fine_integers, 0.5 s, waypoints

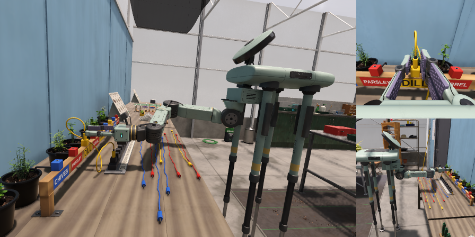R 920 281 977, 100 4 -2, 4 -100 1, 22. Base. Camera 682 1023 1174, -14 -98 -16, -99 13 8
91978,28061,97659,-22315,-510,-21829,2211,0,0,0

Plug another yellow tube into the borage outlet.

86913,27696,103188,-25063,424,-19381,1915,-2,4,-1
